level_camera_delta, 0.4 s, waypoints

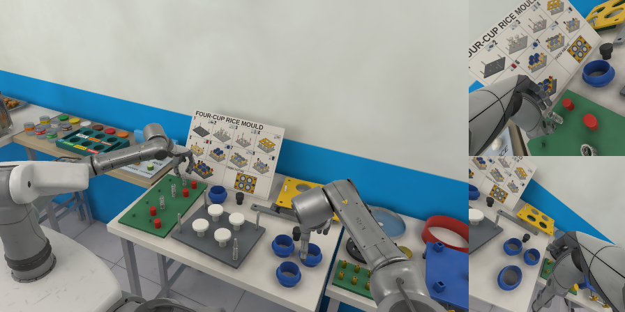R 225 703 704, 0 100 0, 51 0 86, 104, tips 9 -10 133, 25 112 135, 7 113 135, -11 113 131. L -190 817 1201, 0 100 0, -72 0 -70, 32, tips 15 -27 134, 25 -74 135, 7 -75 135, -11 -43 71. Base. Camera 893, 1 52 85, 100 -3 0

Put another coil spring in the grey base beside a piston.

R500500500500500500500 L501527500500500500490t501495500i500504500m500506500r500500499 B500500500
